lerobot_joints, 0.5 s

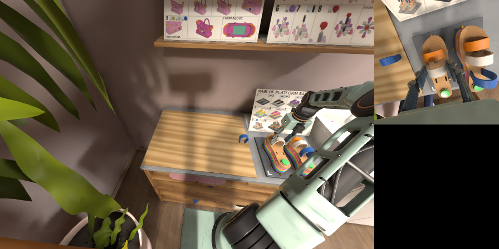R joints 52 48 27 82 -23 56 -20, 505 -333 123, 0 0 -100, 0 -100 0, 60. Torso joints 376. Base. Camera 0 144 714, 69 8 -72, 12 -99 0
{"j1.pos": 52.0, "j2.pos": 47.7, "j3.pos": 26.7, "j4.pos": 81.6, "j5.pos": -23.3, "j6.pos": 56.2, "j7.pos": -20.0, "grip.pos": 43, "t1.pos": 376.5, "forward.pos": 0.0, "left.pos": 0.0, "turn_left.pos": 0.0}

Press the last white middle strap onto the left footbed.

{"j1.pos": 51.7, "j2.pos": 48.9, "j3.pos": 26.2, "j4.pos": 81.6, "j5.pos": -23.6, "j6.pos": 55.0, "j7.pos": -19.8, "grip.pos": 37, "t1.pos": 376.4, "forward.pos": 0.0, "left.pos": 0.0, "turn_left.pos": 0.0}
